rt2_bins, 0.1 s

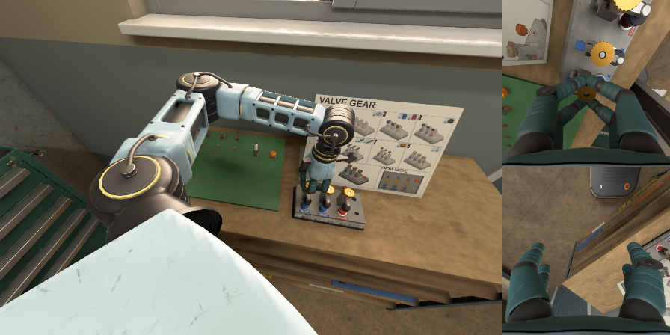R 376 -263 304, 0 0 -100, 0 100 0, 112, tips 19 -66 131, 19 66 131, -19 66 131, -19 -66 131. L 432 189 109, 0 0 -100, -52 -85 0, 0, tips 19 6 129, 19 -7 130, -19 -6 130, -19 7 131. Base. Head 51 50. Camera 102 60 566, 40 50 -77, 78 -63 0

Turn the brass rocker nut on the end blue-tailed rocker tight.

0 128 128 128 128 128 128 0 128 128 128 128 128 128 128 128 128 128 128 128 128 128 128 128 128 82 255 128 128 128 128 128 128 128 128 128 128 128 128 128 128 128 128 128
